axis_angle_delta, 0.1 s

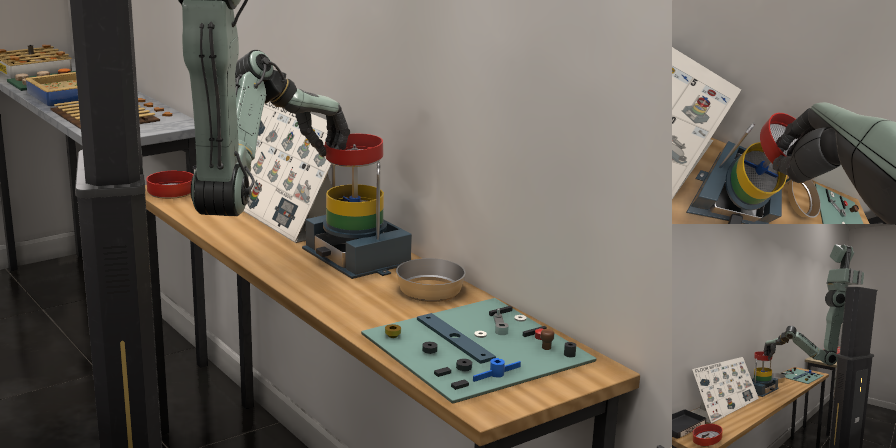R 355 337 267, 23 3 -97, 96 16 23, 0, tips 21 47 149, 31 64 149, 5 60 150, -16 66 145. Base. Camera -81 -2009 966, 18 92 -35, 98 -19 0

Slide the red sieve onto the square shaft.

position: 0.0 -0.1 -2.9; rotation: 0.97 0.21 -0.06 0.1; thumb: -0.1 3.3 -1.5; index: -0.5 -1.9 -0.9; middle: 0.1 -1.0 -0.5; ring: 0.0 -0.5 -0.2
base: 0.0 0.0 0.0
